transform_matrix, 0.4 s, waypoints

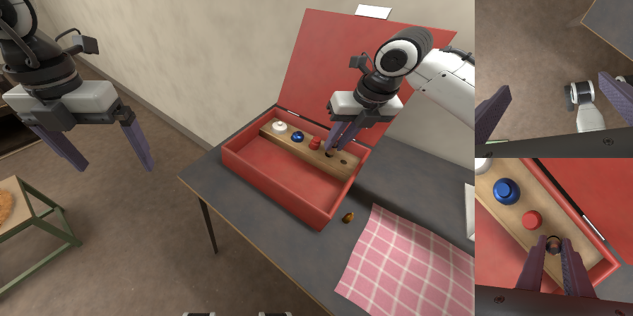R 530 -271 76, 18 0 -98, -3 -100 0, 21. L 400 251 148, 0 0 -100, 0 -100 0, 128. Head 0 48. Camera 149 0 443, 67 0 -74, 0 -100 0
right matrix: 0.984 -0.033 0.177 0.530 -0.033 -0.999 -0.002 -0.271 0.177 -0.004 -0.984 0.076; gripper: 0.021
left matrix: 1.000 0.000 0.000 0.400 0.000 -1.000 0.000 0.251 0.000 0.000 -1.000 0.148; gripper: 0.128
head: -0.002 0.836

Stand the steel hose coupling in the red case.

right matrix: 0.983 -0.033 0.178 0.530 -0.033 -0.999 -0.002 -0.272 0.178 -0.004 -0.984 0.060; gripper: 0.019
left matrix: 1.000 0.001 0.000 0.400 0.001 -1.000 0.000 0.250 0.000 0.000 -1.000 0.148
